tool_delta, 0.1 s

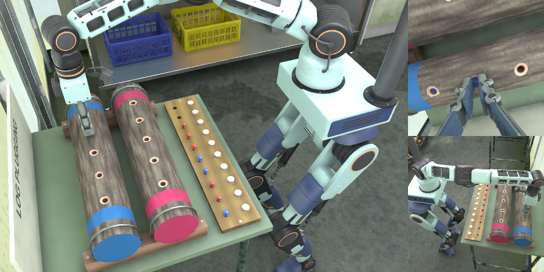R -316 732 762, -1 100 0, 34 1 -94, 11. Base. Camera 887, 0 71 70, 100 0 0

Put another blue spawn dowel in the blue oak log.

R500500499500500500497 B500500500
